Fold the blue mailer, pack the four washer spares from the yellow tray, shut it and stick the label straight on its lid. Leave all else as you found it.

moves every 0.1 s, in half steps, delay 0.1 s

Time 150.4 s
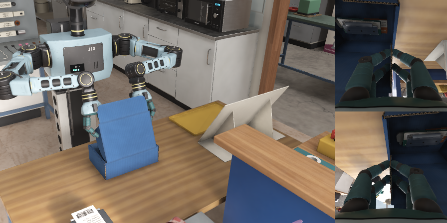C527 R435683551523590462586499550000t519492631i519506631m481507631r481494630e348637558 L483683582526590464580501560000t519507631i519494631m481493631r481507630e511637664

R487524524e470572520 L487526522474502486500
hold
hold
hold
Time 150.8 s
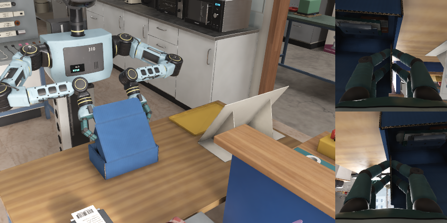C527 R433689555535578448586496552000t519492631i519506631m481506630r481493630e341649560 L480688585534578448581504559000t518507631i519494631m481494631r481507630e511650672

L499502502500500498500
hold
hold
Rm500483491r500517491
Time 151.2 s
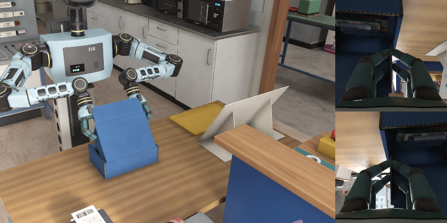C527 R433689555535578448586496552000t519492631i519506631m481506630r481493630e341650561 L480688586535578447581503559000t518507631i519494631m481494631r481507630e511650672

Rt500510496i500486493m500487494r500513494
Rt500503499i500495498m500496498r500504498
Rt500499500i500501500m500501500r500499500
Rt500497500i500503500m500503500r500497500
Rt500495500i500505500m500505500r500495500
Rt500493500i500509500m500508500r500492500
Rt500494499
Rt500496499r500497500
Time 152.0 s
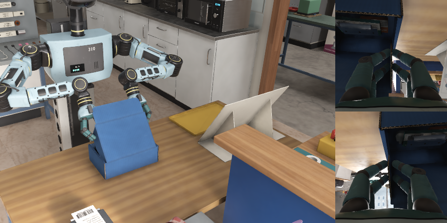C527 R433689555535578448586496552010t519485632i519511631m481512631r481487631e341650561 L480689586535578448581503559000t518507631i519494631m481494631r481507630e511650672

R497496503t500499499
R487482515499498502500t500501500
R478464528497496503500
R470450538497494505500
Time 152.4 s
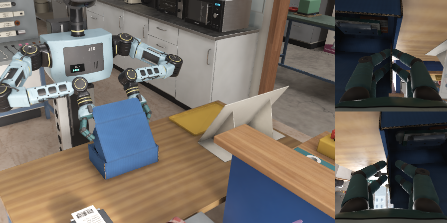C527 R433688556535578448585496552018t519482631i519516631m481516631r481484631e341650561 L480689586535578448581503558000t518507631i519494631m481494631r481507630e511650672

R462442540496490507500t500504500i500494499m500496500r500505500
R445440519494474520500 Lt500486493i500519489r500485492
R431440494496456536500t500504500i500495500m500496500r500505500
R432438475499442546500t500504500i500496500m500496500r500505500
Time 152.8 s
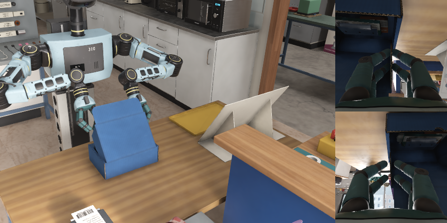C527 R427680561535578448582501557011t519486631i519513631m481514631r481487631e338646560 L480689586535578447581503558000t518507631i519494631m481494631r481507630e511650672

R445438466502434551500t500504500i500496500m500496500r500505500
R469434466508428550500t500504500i500495500m500496500r500505500
R493432469512426549500t500504500i500495500m500496500r500505500
R509430471516426548500t500504500i500496500m500496500
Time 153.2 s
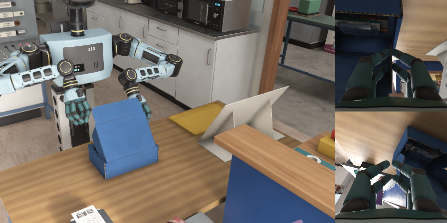C527 R418671557529586459557519580001t519491631i519508631m481509631r481492631e329638561 L480689586535578448581503558000t518507631i519494631m481494631r481507630e511650672

R521430474517426547500t500504500m500496500
R531434482519426545500t500503499i500494498m500494498r500506498
R544440496520426542500t500503498i500493497r500507497e596446487 Le500502500
R562452520521428536500t500504498m500494497r500507497e601432494
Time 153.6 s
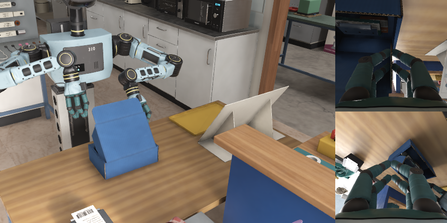C527 R420661552519595477517520596000t519493631i519506632m481507631r481494632e337632558 L480689586535578448581503558000t518507631i519494631m481494631r481507630e511650672

R579464545523430529500e610430503
R592476564524434525500t500504499e616430513
R598482573524438521500e623444522
R599486579525440519500t500503499m500495498e627448533
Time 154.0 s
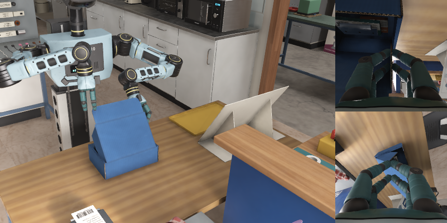C527 R431655557506600494477507597000t519493631i519506631m481507631r481495631e354622558 L480689586535578448581503558000t518507631i519494631m481494631r481507630e511650672

R594488576523444517500e623456542
R569492557517458512500i500495498r500506498e593468537
hold
R516498515m500496498
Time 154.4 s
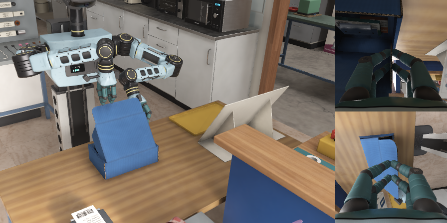C527 R445653569495600507449491586000t519493631i519506631m481507631r481495631e373614563 L480689586535578448581503558000t518507631i519494631m481494631r481507630e511650671

Rt500502498r500505497 Lr500486493
hold
R499500502
hold
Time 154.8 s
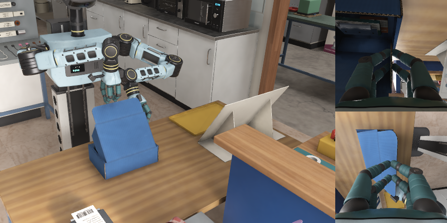C527 R447653571494599509445489583000t519493630i519505631m481507631r481495631e375614565 L480689586535578448581503558000t518507631i519494631m481494631r481507630e511650672

hold
R498500500
R498500499i500496498m500496498r500504498
hold
hold
Rt500502499i500496498
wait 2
R496506507 Lt500480488i500527482m500527483r500478487
R491512513 Lt500477486i500532478m500531479r500473484
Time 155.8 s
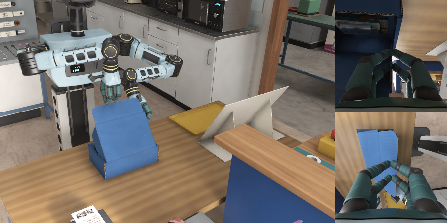C527 R447653570494599509445489583000t519492630i519505631m481507631r481495631e375614565 L480689586535578448581503558000t518507631i519494631m481494631r481507630e511650672

R488518517m500497498 Lt500477485i500532477m500531478r500473483
R486520520502502500500i500497498r500504498
R486520520
R486520520502502501500 Lt500482490i500526484m500525485r500479489
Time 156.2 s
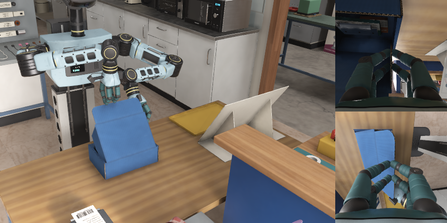C527 R446655572494599509445490583000t519492630i519505631m481508630r481495631e374615564 L480689586535578447581503558000t518506630i519494631m481494630r481507630e511651672

Lt500494497i500509496m500509496r500493497
R494508510 Lt500501500i500499500m500499500r500501500
Lt500503500i500497500m500497500r500503500
Lt500504500i500495500m500495500r500505500
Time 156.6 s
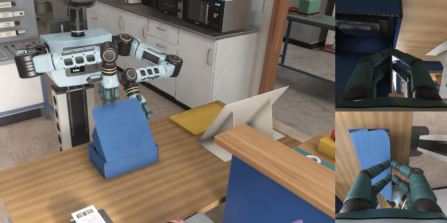C527 R445658574494599510446489584000t519492630i519505630m481508630r481495631e373616563 L480689586535578447581503558000t518508630i519493631m481493631r481508631e511651672

Lt500507500i500491500m500491500r500508500
Lt500507500
Lt500506500i500495500m500496500r500504500
L497494505t500502500
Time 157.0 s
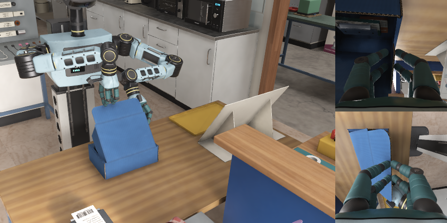C527 R445658575494599510446488584000t519492630i519505630m481508630r481495630e373616563 L480689586535578448581503558014t518516631i519485631m481485631r481515631e511651672

L487472522501504498500t500499500
Rr500503498 L481450540503508495500
L493436555508518490500
L515436562515526486500
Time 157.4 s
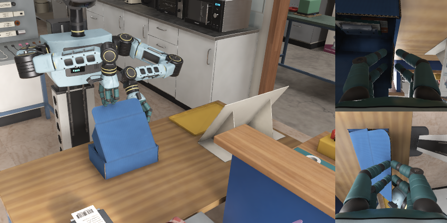C527 R445658575494599510446488584000t519492630i519505630m481508630r481495630e373616563 L479686588534578447582502557017t518517631i519484631m481484631r481516631e511650672

Rr500503499 L544448563522536482500
R497502505 L565460556528544479500t500496500i500505500m500505500r500496500
R489516515495500497500t500505498i500493497m500493497r500507497 L568472525535558473500
R480532529490500494500i500492497r500508497 L559480488538570468500t500496500i500505500m500505500e507464519
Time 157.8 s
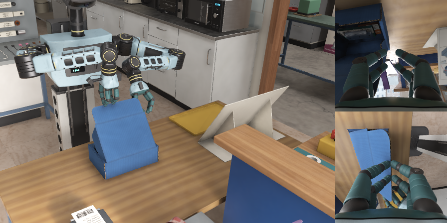C527 R445658575494599510446488584000t519492630i519505630m481508630r481494630e373616563 L483678597532580449590491542015t518515631i519484631m481485631r481516631e515643682

R471546540486500491500m500492498 L547486458539580464500t500496500i500505500m500505500r500496500e503470487
R468552545483500490500r500508497 L540490443538584462500t500496500i500505500m500505500r500496500e500472467
R468558545478500487500t500503499m500492497 L537492438538588460500t500496500i500505500m500505500
R471560542475500483500i500493497r500509497 L532494435536588461500t500496500i500505500m500505500r500496500
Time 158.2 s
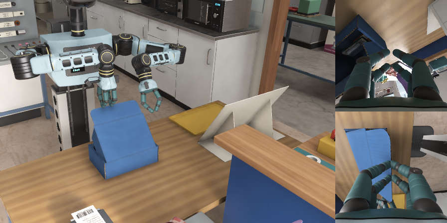C527 R441664580498600503446496584000t519495629i519503630m481507631r481495630e368617561 L492675594528585454595470501003t518510631i519491631m481491631r481511631e516638683

R471564542473500482500t500504499 L521498431533590459500t500496501r500496501
R472564540471500480500 L507506426527592459500t500496500r500496500
R474568537471498480500m500493498r500507497 L487514421521594460500t500499499r500499499
R477568534471498480500i500491496 L472522416515596461500t500496498i500508497m500507497r500494497
